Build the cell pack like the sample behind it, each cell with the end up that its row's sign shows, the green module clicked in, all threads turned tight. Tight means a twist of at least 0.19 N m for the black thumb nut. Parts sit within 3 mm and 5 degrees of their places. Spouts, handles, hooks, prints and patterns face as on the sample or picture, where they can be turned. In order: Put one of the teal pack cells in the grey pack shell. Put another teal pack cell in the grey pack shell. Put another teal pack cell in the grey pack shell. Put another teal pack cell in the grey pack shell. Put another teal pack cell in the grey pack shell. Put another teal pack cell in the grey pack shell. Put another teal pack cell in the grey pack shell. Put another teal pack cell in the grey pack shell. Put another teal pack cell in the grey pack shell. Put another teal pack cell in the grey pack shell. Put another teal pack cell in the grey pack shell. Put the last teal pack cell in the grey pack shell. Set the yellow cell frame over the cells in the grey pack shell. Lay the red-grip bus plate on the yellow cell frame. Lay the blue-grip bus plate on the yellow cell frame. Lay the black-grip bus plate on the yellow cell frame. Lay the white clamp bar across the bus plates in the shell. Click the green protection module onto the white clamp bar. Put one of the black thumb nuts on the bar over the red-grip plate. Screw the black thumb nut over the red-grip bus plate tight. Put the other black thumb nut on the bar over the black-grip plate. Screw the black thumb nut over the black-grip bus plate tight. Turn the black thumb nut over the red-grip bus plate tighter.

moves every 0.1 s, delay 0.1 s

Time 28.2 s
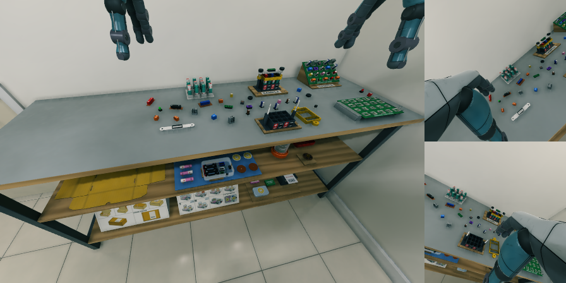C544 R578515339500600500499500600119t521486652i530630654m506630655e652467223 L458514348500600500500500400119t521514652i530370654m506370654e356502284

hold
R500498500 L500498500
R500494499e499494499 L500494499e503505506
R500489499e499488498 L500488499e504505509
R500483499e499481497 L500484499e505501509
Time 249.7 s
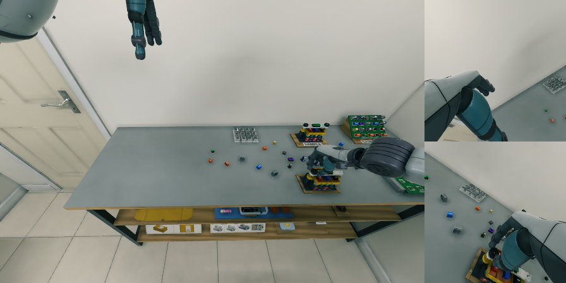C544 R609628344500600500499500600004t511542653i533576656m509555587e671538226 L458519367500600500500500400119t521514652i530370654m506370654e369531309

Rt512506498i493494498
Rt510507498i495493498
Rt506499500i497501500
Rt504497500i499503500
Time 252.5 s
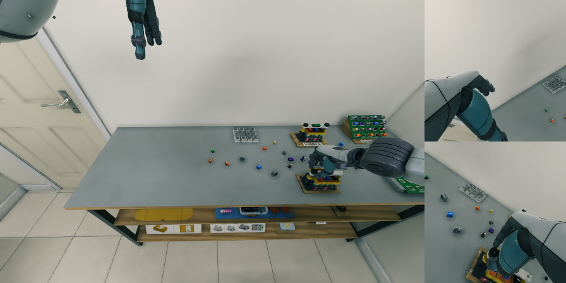C544 R609628344500600500499500600015t520534654i525584655m509555587e671538226 L458519367500600500500500400119t521514652i530370654m506370654e369531309

Rt484509499i515491499
Rt493510499i506491499
Rt502510499i499491499
Rt507510499i494490498
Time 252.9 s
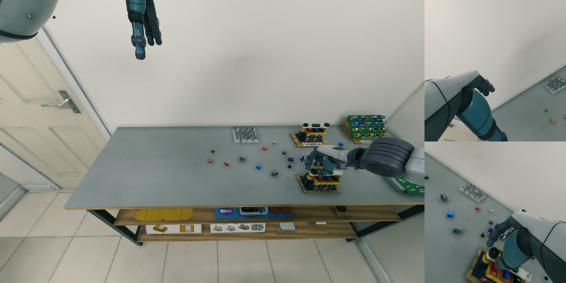C544 R609628344500600500499500600001t503544653i541574655m509555587e671538226 L458519367500600500500500400119t521514652i530370654m506370654e369531309

Rt508505500i495494499
Rt508504500i496496499
Rt509503500i496497499
Rt510503499i495497498
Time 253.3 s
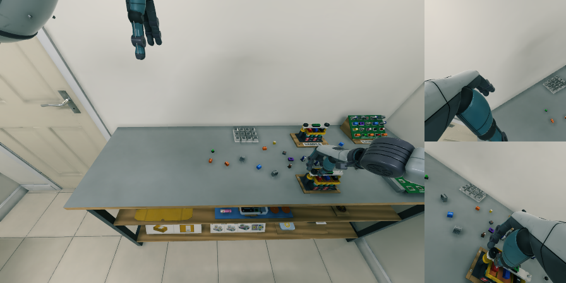C544 R609628344500600500499500600000t507545653i538572655m509555587e671538226 L458519367500600500500500400119t521514652i530370654m506370654e369531309

Rt511503499i493497498
Rt512503498i492497498
Rt512504498i492495498
Rt512506498i493494498
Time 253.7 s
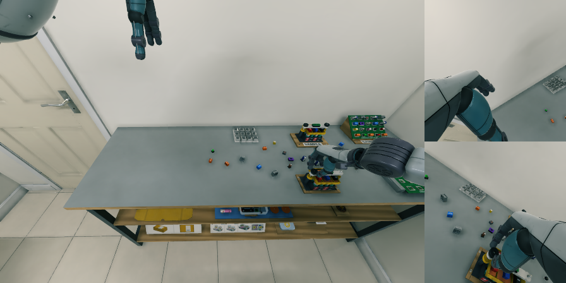C544 R609628344500600500499500600006t514540653i530578655m509555587e671538226 L458519367500600500500500400119t521514652i530370654m506370654e369531309

Rt510508498
Rt506500500i497501500
Rt504497500i499504500
Rt502496500i499505500
